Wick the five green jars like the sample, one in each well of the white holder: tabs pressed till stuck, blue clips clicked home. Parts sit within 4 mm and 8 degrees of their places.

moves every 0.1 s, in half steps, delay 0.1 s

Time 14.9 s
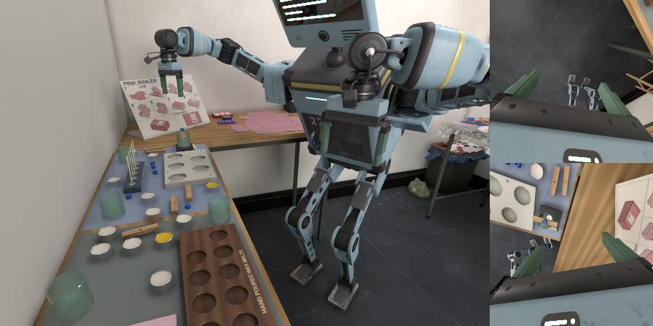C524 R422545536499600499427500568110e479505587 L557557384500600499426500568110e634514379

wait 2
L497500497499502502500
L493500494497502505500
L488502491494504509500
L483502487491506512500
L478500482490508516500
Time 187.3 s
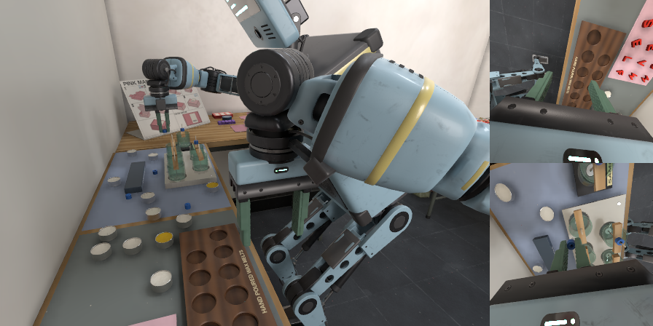C524 R428569488500600500596500529015e465534552 L510563324500600500404500471070e576534293

R520506511
R507514504
hold
hold
hold
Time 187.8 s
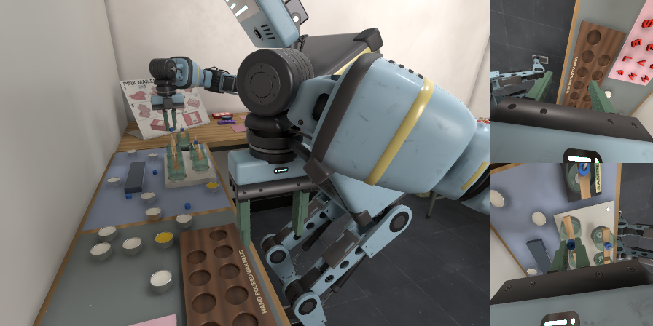C524 R429570489500600500596500529015e466534554 L510563324500600500404500471070e576534293

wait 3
R499506498
R497514497
R498522499
R500526500
R500534500
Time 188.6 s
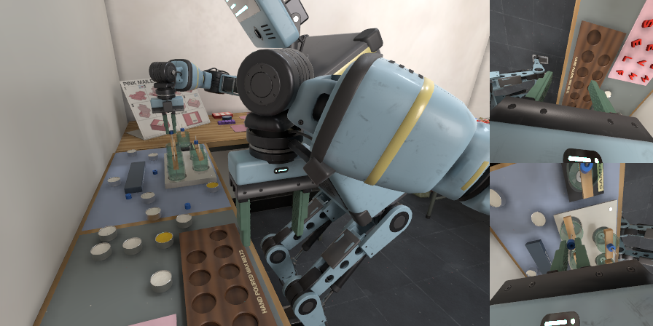C524 R429575489500600500596500529015e466536554 L510563324500600500404500471070e576534293

R500538500
R500532500
R500522500
R500512500
R502508501
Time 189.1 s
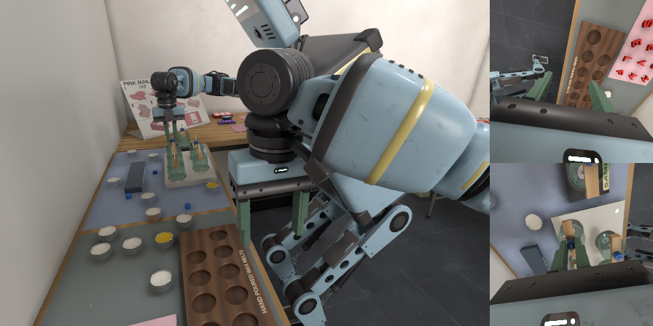C524 R429581488500600500596500528015e467538555 L510563323500600500404500471070e576534293

R502510501
hold
R500508500
hold
R500500500500500500500
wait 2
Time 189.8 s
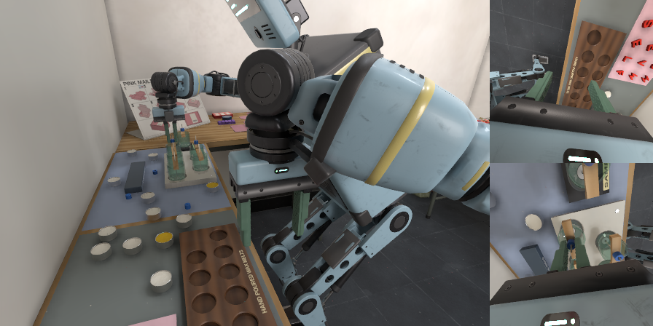C524 R429581489500600500596500528015e467538555 L510563324500600500404500471070e576534293

hold
hold
R500500500500500500510
R500500500500500500505
hold
hold
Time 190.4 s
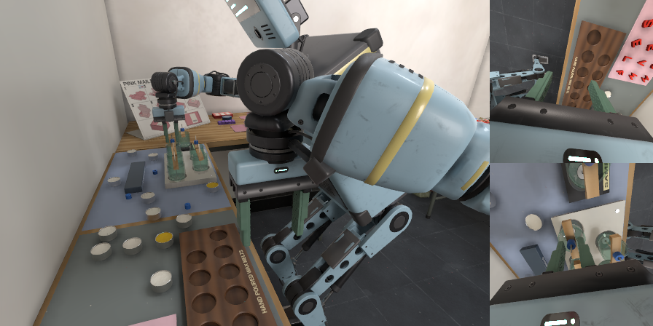C524 R429581489500600500596500528020e467538555 L510563324500600500404500471070e576534293

R500498500
R498488499499500504500
R498480499
R502482501500500500500
R502490501501500496500
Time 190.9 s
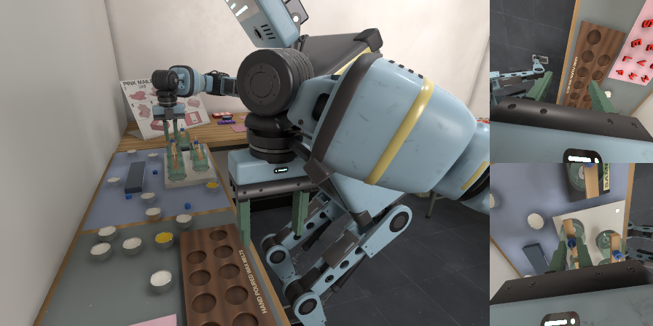C524 R429579489498600499596502528020e467538555 L510563324500600500404500471070e576534293

R500496500501500496500
hold
hold
R500498500499500504500
R498496499498500506500
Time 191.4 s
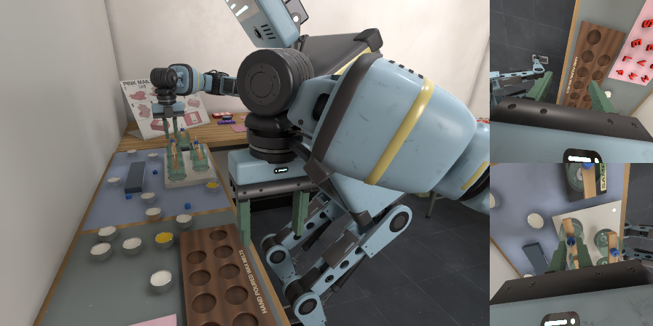C524 R429578489500600500596500528020e467537555 L510563324500600500404500471070e576534293

R498500499499500502500
R500504500501500496500
R502504501
hold
hold
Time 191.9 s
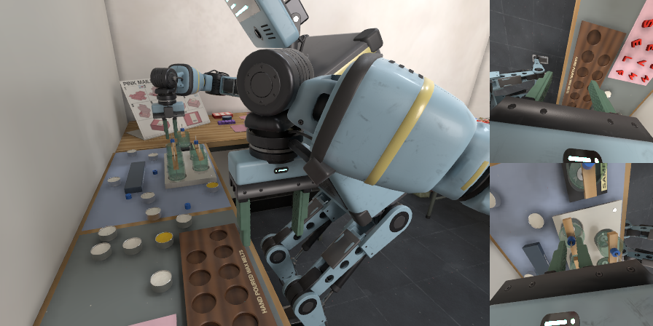C524 R429578489500600500596501528020e467538555 L510563324500600500404500471070e576534293

hold
R500500500500500500480
hold
hold
hold
hold
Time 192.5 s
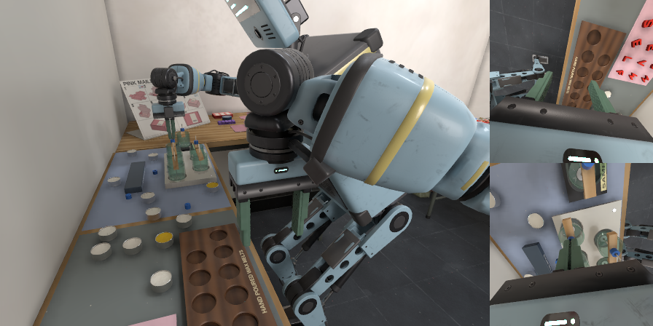C524 R429578489500600500596500528002e467538555 L510563324500600500404500471070e576534293

R500504500
R500506500
R500504500
R500502500
hold
hold
R500502500500500500519
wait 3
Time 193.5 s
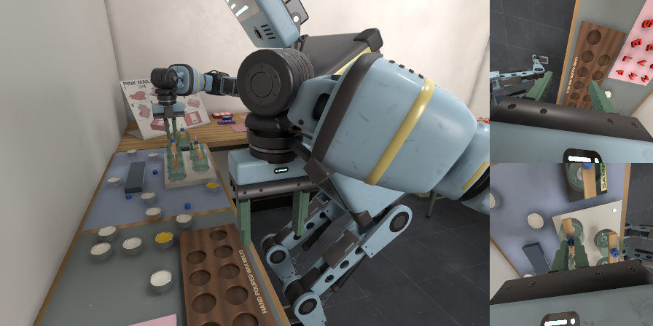C524 R429578489500600500596501528020e467538555 L510563324500600500404500471070e576534293

hold
hold
R500484500
R500466500501500498503
R497452495
R495448486500502500500
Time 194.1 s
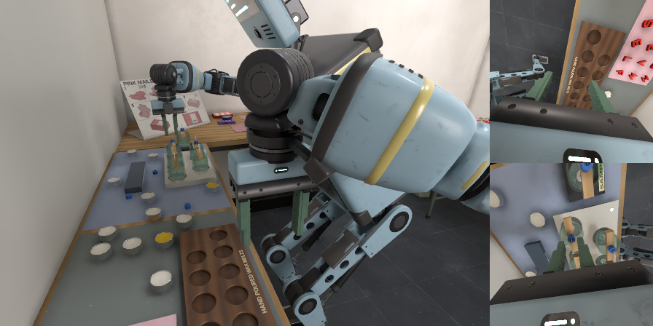C524 R429572488500600500596500528023e466536553 L510563324500600500404500471070e576534293

R488462466500514500500
R483484448500528500500
R481506439500534500500e465492453
R481520439500534500500e467498454
R482532443500534500500e470504457
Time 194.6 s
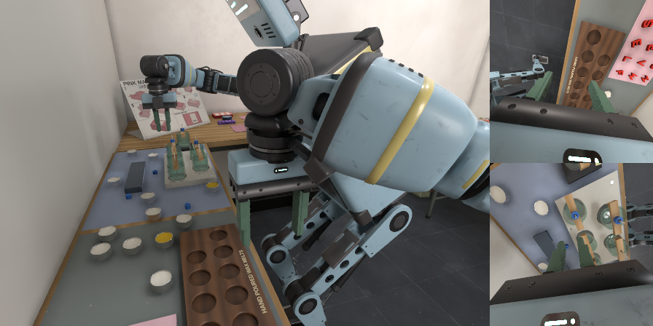C524 R425569475500600500600500505023e457533543 L510563323500600500404499471070e576534293

R483540446500536500500
R484540450499534502500
R486548453500534500500
R486552459500534500500
R489556464500534500500
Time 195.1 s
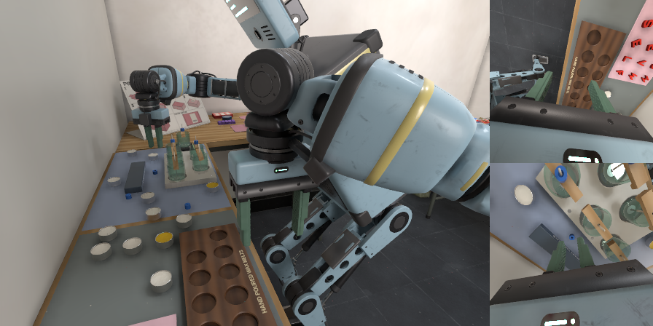C524 R421581462501600500596499473023e451538532 L510563324500600500404500471070e576535293

R492552475499534502500
R495546486499532502500
R499534496500520500500
R501520498
R500510500
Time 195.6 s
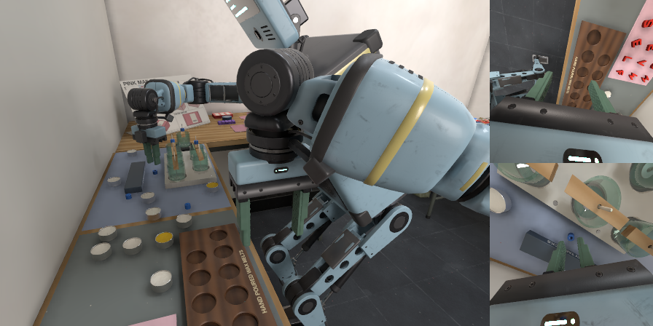C524 R419592458500600500588500452023e450542529 L510563324500600500404500471070e576535293

R500504500
hold
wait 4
R500508500
R501520498
R501530498
